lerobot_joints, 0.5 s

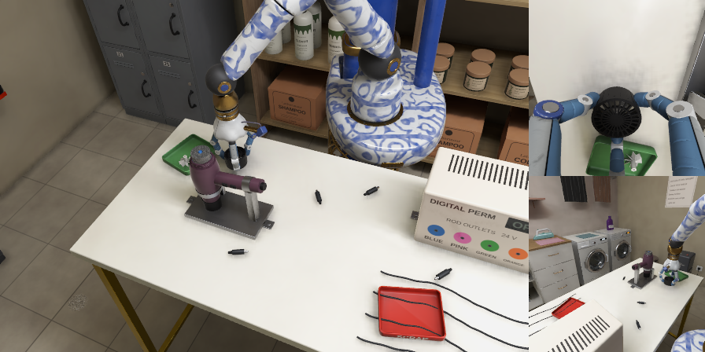R joints 51 27 -14 108 9 47 -20, 263 -386 37, 0 1 -100, 65 -76 -1, 51, tips 0 -33 146, 28 17 146, -30 18 146. Torso joints 490. Base. Camera 1210 -165 935, -69 -11 -71, -7 99 -9
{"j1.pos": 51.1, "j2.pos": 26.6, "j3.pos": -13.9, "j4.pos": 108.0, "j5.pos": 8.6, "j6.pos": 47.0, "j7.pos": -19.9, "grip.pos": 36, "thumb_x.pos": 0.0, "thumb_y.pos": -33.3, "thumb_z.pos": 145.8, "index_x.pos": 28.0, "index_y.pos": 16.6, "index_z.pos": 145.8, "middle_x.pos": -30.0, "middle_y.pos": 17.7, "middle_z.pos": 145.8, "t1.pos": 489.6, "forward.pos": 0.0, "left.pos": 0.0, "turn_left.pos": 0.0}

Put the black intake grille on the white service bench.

{"j1.pos": 51.4, "j2.pos": 27.9, "j3.pos": -13.6, "j4.pos": 108.7, "j5.pos": 9.1, "j6.pos": 44.8, "j7.pos": -20.4, "grip.pos": 26, "thumb_x.pos": 0.0, "thumb_y.pos": 0.6, "thumb_z.pos": 129.0, "index_x.pos": -11.1, "index_y.pos": -8.0, "index_z.pos": 118.8, "middle_x.pos": 9.0, "middle_y.pos": -8.1, "middle_z.pos": 119.8, "t1.pos": 489.7, "forward.pos": -0.1, "left.pos": 0.0, "turn_left.pos": 0.0}
